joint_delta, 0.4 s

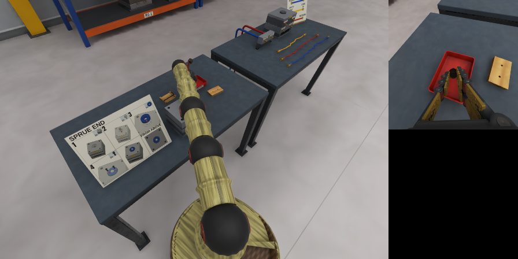R joints 37 85 1 18 -33 47 -125, 766 -696 68, 16 -62 -77, -97 -25 0, 18. Torso joints 245. Camera 32 127 910, 41 -46 -79, -75 -66 0

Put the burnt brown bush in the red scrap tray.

R500515496493495495506522
